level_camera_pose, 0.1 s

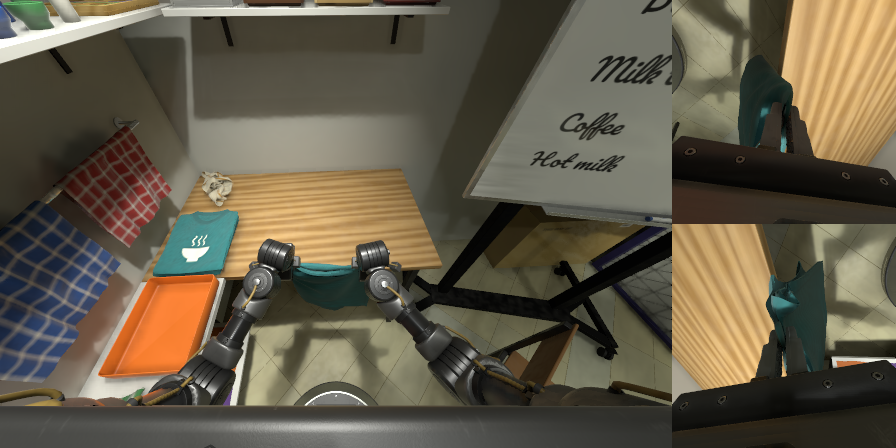R 93 689 402, 0 93 38, 1 38 -93, 7. L -157 689 404, 0 93 38, 0 -38 93, 8. Base. Head 0 49. Camera 829, 0 75 66, 100 0 0
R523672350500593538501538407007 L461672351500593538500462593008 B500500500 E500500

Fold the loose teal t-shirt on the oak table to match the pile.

R523672350500593538501538407004 L461672351500592538500462592007
